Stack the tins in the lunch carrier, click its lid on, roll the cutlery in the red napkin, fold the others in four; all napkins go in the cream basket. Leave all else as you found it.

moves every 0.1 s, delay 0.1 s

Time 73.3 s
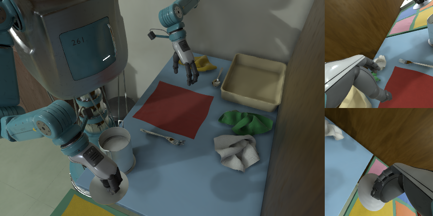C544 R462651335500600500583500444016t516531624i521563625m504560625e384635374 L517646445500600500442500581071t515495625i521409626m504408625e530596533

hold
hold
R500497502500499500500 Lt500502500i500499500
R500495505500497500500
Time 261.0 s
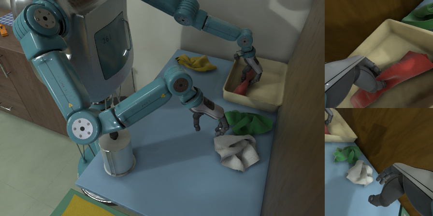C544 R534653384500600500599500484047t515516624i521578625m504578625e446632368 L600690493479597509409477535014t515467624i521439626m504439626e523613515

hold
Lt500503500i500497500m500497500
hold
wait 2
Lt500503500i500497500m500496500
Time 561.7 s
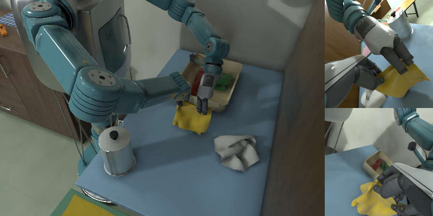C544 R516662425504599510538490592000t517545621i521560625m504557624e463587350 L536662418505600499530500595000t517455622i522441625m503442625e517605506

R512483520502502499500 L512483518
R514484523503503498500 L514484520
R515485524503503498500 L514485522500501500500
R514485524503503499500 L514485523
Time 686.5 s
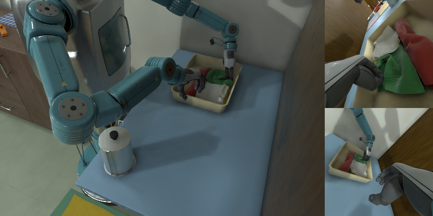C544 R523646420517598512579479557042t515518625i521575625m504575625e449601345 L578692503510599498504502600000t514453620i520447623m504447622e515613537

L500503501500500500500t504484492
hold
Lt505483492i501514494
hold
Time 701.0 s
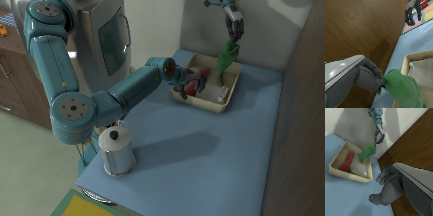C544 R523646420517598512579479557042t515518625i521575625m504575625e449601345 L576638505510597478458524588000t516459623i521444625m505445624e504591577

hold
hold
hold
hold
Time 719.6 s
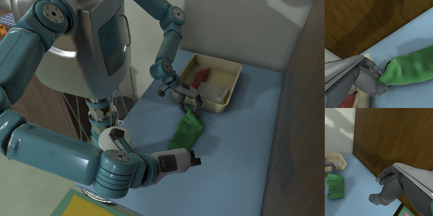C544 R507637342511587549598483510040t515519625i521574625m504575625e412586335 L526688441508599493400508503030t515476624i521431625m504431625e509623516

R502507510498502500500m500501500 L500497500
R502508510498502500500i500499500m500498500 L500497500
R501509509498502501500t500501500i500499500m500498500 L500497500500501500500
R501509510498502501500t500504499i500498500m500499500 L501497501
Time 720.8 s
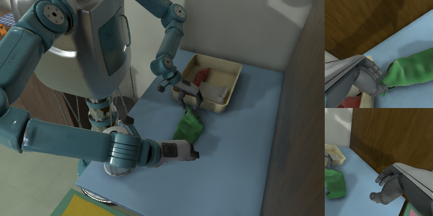C544 R509648355511591540599486503033t515523624i521571625m504571625e411586336 L526684442508599493401509507030t515476624i521431625m504431625e510621518

R502507509499501500500t500499500i500499500m500501500 L500495501500502500500
R501506508498501500500t500504500i500497500m500499500 L501492500500504500500
R501504506t500499500i500501500 L501488500500505501500
Ri500501500 L501483500500507501500
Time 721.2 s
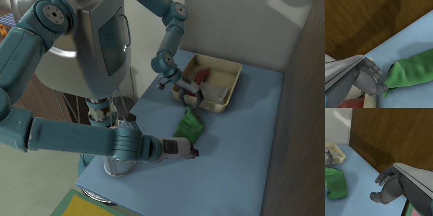C544 R509650358512592538599487502030t515525624i521569625m504571625e412587336 L527681442508599492401508510030t515476624i521431625m504431625e511620519

R500501501 L502480499500509501500e511484508
L502481499500510501500
R500500500500501501500 L502483500500509501500
L501488500500506501500
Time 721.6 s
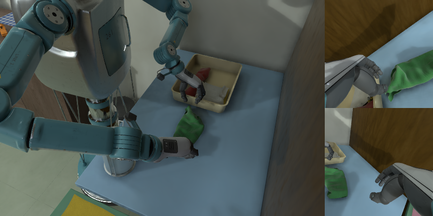C544 R509651358511592538599487501031t515524624i521570625m504570625e412587336 L527673442505600491403507525030t515476624i521431625m504431625e516613523

R500500500500500500500 L501492500500503500500
L500496499500502500500
hold
hold
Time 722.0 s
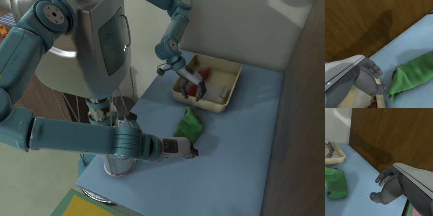C544 R509651358511592538599487501031t515524624i521570625m504570625e412587336 L527670442504600491404507528030t515476624i521431625m504431625e516612524

hold
R500502503499501500500 L500502501501500500500
R499504508498502501500t500499500m500501500 L500503501m500499500
R498507515497504502500 L499505502501501500500
R498510521495506502500i500501500 L499507503502503501500t500501500i500499500m500498500
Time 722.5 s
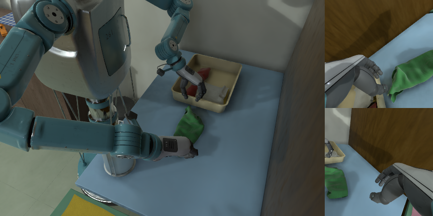C544 R509652360511593536599488500032t515523624i521570625m504570625e412587336 L527671442504600492404506528030t515476624i521431625m504431625e516612524

R498511526494507502500 L499509504503503501500
R498512528494508503500t500499500i500501500m500501500e507506500 L499509504502503501500
R498513529494508503500 L498510504502503500500t500501500i500499500m500499500
R499513531493509502500t500499500i500501500 L499510505503503500500t500501500i500499500
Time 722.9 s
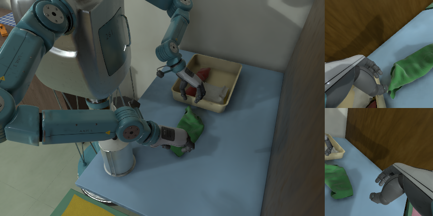C544 R508657371511596526599492490034t515523624i521571625m504571625e415591336 L527675444503600495406504533032t515477624i521430625m504429625e516613525

R498515531493510502500 L499510504503503501500t500502500i500498500m500499500
R499516529493510503500 L499508503502503501500
R500518528493510504500 L499506502i500499500
R501519527493511504500 L500504502501501500500
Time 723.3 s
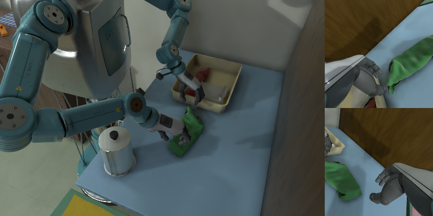C544 R507663382510598517598494479035t515522624i521572625m504572625e420599338 L526679445502600499407502537035t515478624i521428625m504429625e516614526

R501521526494512504500
R500522525494512505500
R501520522494510504500
R501518520494509504500
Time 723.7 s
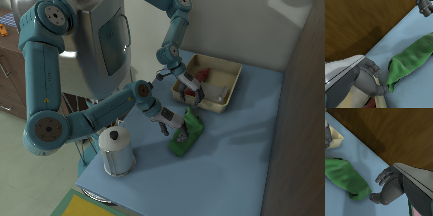C544 R507672393506600506593497463035t515522624i521572625m504572625e431615346 L526680446502600500407502538035t515478624i521428625m504428625e516614526

R500514515496507503500
R500508510497505502500
R500504505
hold
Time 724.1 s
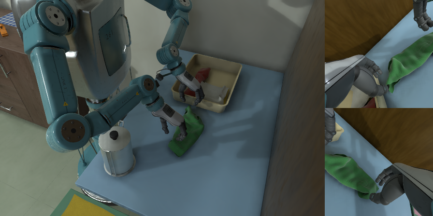C544 R507678400502600499588498453035t515522624i521572625m504572625e439625355 L526680446502600500407502538035t515478624i521428625m504428625e516614526

hold
hold
Re506493496
Re512485493
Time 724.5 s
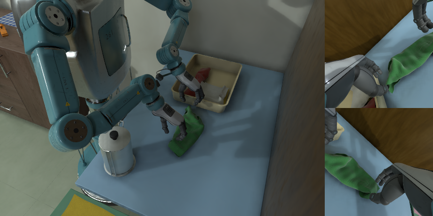C544 R507678400501600499588498453035t515522624i521572625m504572625e439625355 L526680446502600499407502538035t515478624i521428625m504428625e516614526

Re515482492
Re515481493
Re515481494
Re515482495
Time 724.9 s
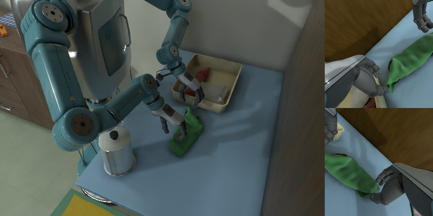C544 R507678400502600499588498453035t515522624i521572625m504572625e444618352 L526679446502600500407502538035t515478624i521428625m504428625e516614526

hold
hold
R500500500
hold
L500500500
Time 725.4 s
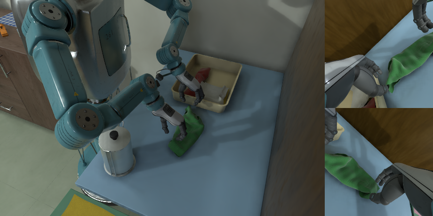C544 R507678400501600499588498453035t515522624i521572625m504572625e448614351 L526680446502600499407502538035t515478624i521428625m504428625e516614526

Rt500501500i500499500
R499503500t501500500 L499502500
R497506500t500501500i500498500m500498500 L499504501e500498499
R495509500t500504500i500497500m500499500 L498506502
R494512500t500502500i500498500m500499500 L498507502
R493513500t500504499i500497499m500499500 L498509502
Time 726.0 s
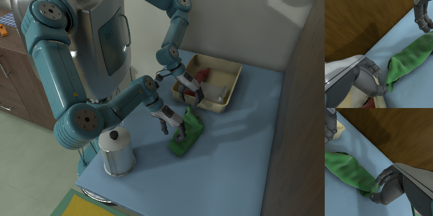C544 R506680400502600499588498453032t515523624i521570625m504571625e447614351 L526681446502600499407502538035t515478624i521428625m504428625e515614526

R493513500t501510498i500493498m500496499 L499509502
R495513500t499500500i500499500m500501500 L499510502
R497513500t500504500i500498500m500499500 L499512501
R498513501501500501500t499495501i500504501m500500501e502503502 L499514501
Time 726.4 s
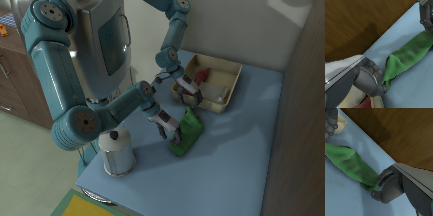C544 R504686400502600499588498453021t516530623i521565624m504568624e445617352 L525685447502600500407502538035t515478624i521428625m504428625e514616526

R499512500 L500514500
R501510500 L501511500
R500507500 L500508500
R500504500 L500505500
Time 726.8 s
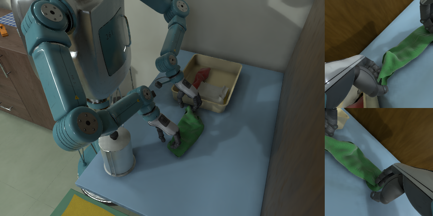C544 R503691400501600500588499453027t515526624i521568625m504569625e446618353 L525690447502600500407502538035t515478624i521428625m504428625e513619526

hold
R500500500 L500500500
hold
hold
hold
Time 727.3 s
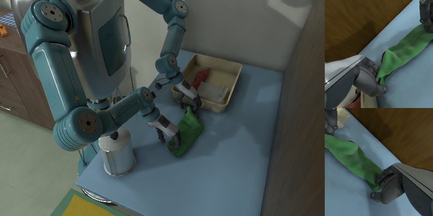C544 R503692400501600500588499453028t515526624i521568625m504568625e445619353 L525692447502600499407502538035t515478624i521428625m504428625e512619526

Lt500497500i500503500m500503500
R500501500 Lt501496500m500501500
Lt501487498i500508499m500504499
R500501500 Lt500499500i500502500m500501500
R500502500 L500501500t501491498i500507498m500505499
L500502500t500504501i500498500m500500501
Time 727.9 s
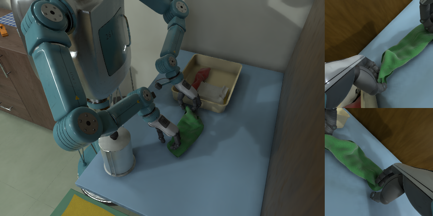C544 R503692400501600500588499453028t515526624i521568625m504568625e445619353 L525692447502600499407502538023t516470623i521434625m504431625e512619526

L500503500
Ri500500501 Li500496501
Rt500502500i500499500m500498500 L500502499t499501501i500500501m500501500
R500502500t501503500m500499500 L500503499t500496499i500501500m500502499
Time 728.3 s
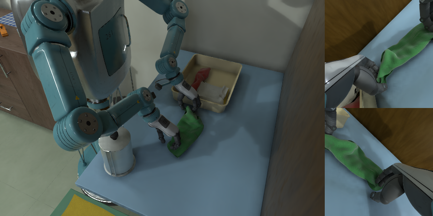C544 R503692400501600500588499453027t515526624i521568625m504568625e445619353 L525693447502600499407502538027t515473624i521432625m504432626e512620526

Rt501510498i500495499m500497499 L500503500t501490498i500505499m500504499
R499502500t501500500i500499500m499500500 Lt502482495i499510497m500507498
Rt500506498i500496499m500497499 Lt502483495i499510497
Rt499498501i500500501m500499501 L500501500t502480493i499513496m501508498
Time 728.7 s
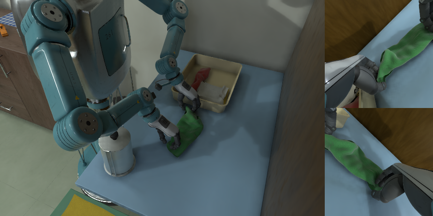C544 R503693400501600500588499453020t516531623i521565625m504566625e445619353 L525693447502600500407502538009t516462622i521439624m504437624e512620525

R499502500500500500500t499501501i500497501m500497501 Lt502484494i500511497m501507498
Rm500497501 L500501500
Rt500503500i500496500m500496500 L500502500t502486494i500512496m500505499
R499502500t500504500i500496500m500495500 Lt502486493i499513495m500505498
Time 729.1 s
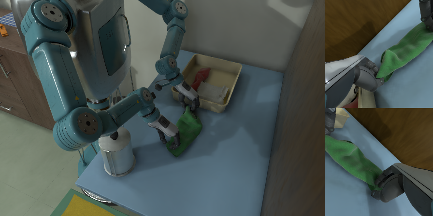C544 R503692400502600499588498453016t515531624i521562626m504562625e445619353 L525693447502600499407502538000t516455620i521443623m505443623e512620525

R499502500500500500500t501505499i500496499m500499500 L499503500500500500500t502485493i499513495m500505498
Rt501513496i500491497m500496499 L499502500i499514495m500505498
Rt503523491i499484494m500493497 L499502501500500500500
R500502501500500500500t503524489i499484493m500492496 Lt503484493m500506498
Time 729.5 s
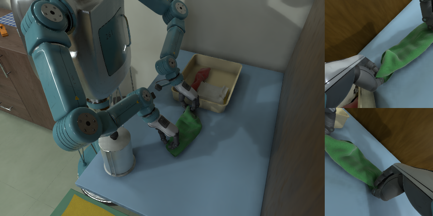C544 R503693400502600499588498453002t516540622i521556624m504558624e445619353 L525693447503600499407503538000t515454620i521443624m505444623e512620526

Rt503520491i499486494 L499503500500500500500
Ri499485494 Li499514494
R500502500t503519491m500498500 L499502500t503483492i499515494m500506498
Rt503520491i499484493
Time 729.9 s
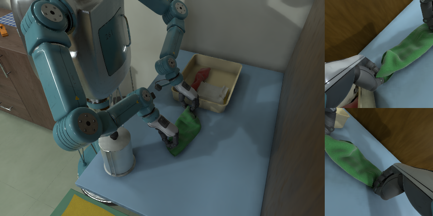C544 R503693400502600499588498453000t515542622i521556624m504551621e445619353 L525693447503600498407503537000t515454621i521443624m504445623e511621526

hold
Ri499483493m501498500
Rt504519491 Lt503482492m500506497
R499502500m500497499
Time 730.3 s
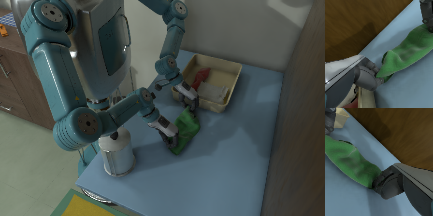C544 R503693400502600499588498453000t514549619i524549622m505553623e445619353 L525693447503600499407503537000t515454621i521443624m504446624e512621526

Rm500495498 Li499516494
Ri496491496
Rt501491505i497506503m500501502
Rt501493505i498503503m500499502 Lt503481491m501506497
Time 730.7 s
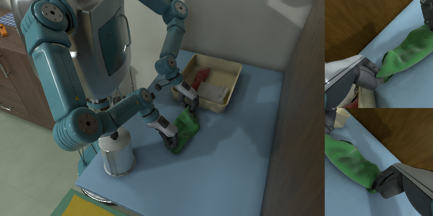C544 R503693400502600499588498453000t514549619i523548623m504553623e445619353 L525693447503600498407503537000t515454621i521444625m504446623e512621526

Ri499501502 Li499517493
Rt502498503i500498501m500497501
Rt503499502i500497500m500496501
R500502499t503500501i500497499m500495500 Lm501507497
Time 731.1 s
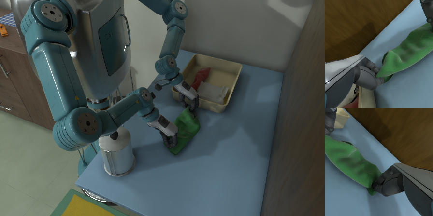C544 R503692400502600499588498453000t513546624i522550626m504551626e445619353 L525693447503600498407504537000t516454621i521444625m504446624e512621526

R500501499t503502500i499497499m500498499 L500501500
R500499499t503511495i498489496m501495497 L500498500
R500494499499500500500t505521490i497483492m501492495 L500493500
R501488498t506524487i497480490m501489494 L501487499
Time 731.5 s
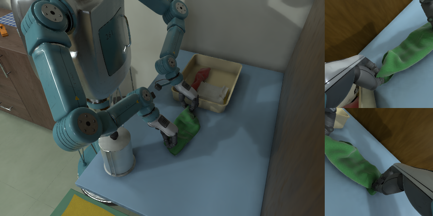C544 R503691400502600499588498453000t513548623i522548625m504551626e445619353 L525692447503600499407503538000t516455622i521444625m505447624e512620526

R502484498t506523488m501489494 L501484499
R503483498 L502483499
R502485499 L501484499
R501491500t504505498i499497498m502496497 L501491499
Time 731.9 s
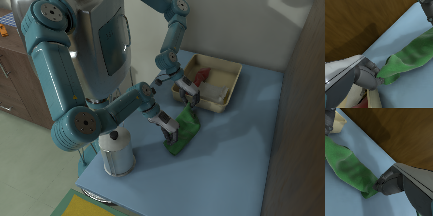C544 R504685399502600498588497453000t512550622i521546624m502551626e445616351 L526685447503600499407503538000t516455622i521444625m505447624e514617527

hold
Rt505508497i499494497m502494497 L500500500
Rt506517492i499488494m502490495
Rt504511495i500492497m501493497
Rt503503498i501498499m500496498
Rt502496500i502502501m500498499
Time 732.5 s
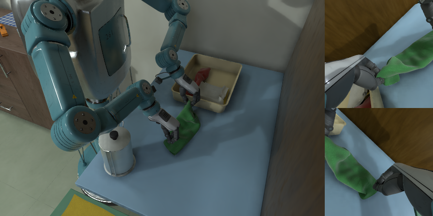C544 R504684400502600498588497453000t512550622i521547624m504553626e445616351 L526684447503600499407503538000t516455622i521444625m505447624e514617527

hold
Rt501496500i502502501m500499500
Rt500490502i501508503m499505501
Rt500479502i502518503m498515501
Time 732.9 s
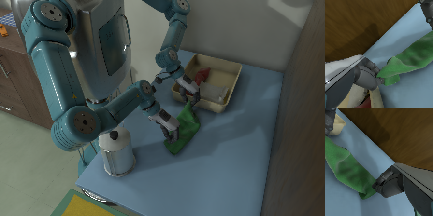C544 R504684399502600498588497453000t512547621i523548625m503552626e445616351 L526684447503600499407503538000t516455622i521444625m505447624e514617527

Rt500474502i500523502m498519501
Ri499516500m501516500
Rt501490500i499510499m502509499
Ri499504499
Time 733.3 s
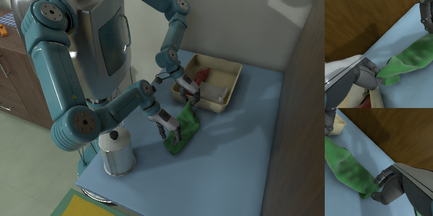C544 R504684400502600498588497453034t512522623i523570627m502571627e445616351 L526684447503600499407503538000t516455622i521444625m505447624e514617527

Rt502499500i499502499m501501499
hold
Rt501500501
hold
Rt501501501i499499500m500499500
Ri499499499
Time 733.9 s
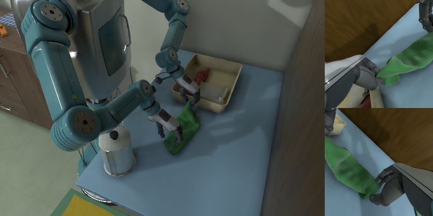C544 R504684400502600498588497453038t514520624i522573626m504573626e445616351 L526684447503600499407503538000t516455622i521444625m505447624e514617527

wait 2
R501502501
R502504502501500501500
R502508503
R502510502
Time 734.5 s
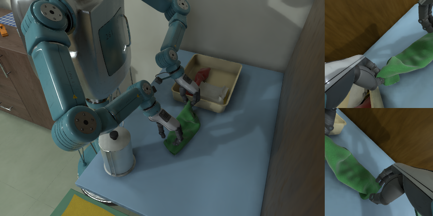C544 R505685400501600499588498453036t515521625i521572625m504572626e446617352 L526684447503600499407503538000t516455622i521444625m505447624e514617527

R502512501
R501512501
R500510500
R501507500
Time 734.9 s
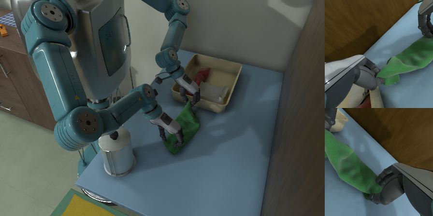C544 R505690401501600499588499453036t515521625i521572625m504572626e446619353 L526684447503600499407503538000t516455622i521444625m505447624e514617527

hold
R500501501
hold
hold
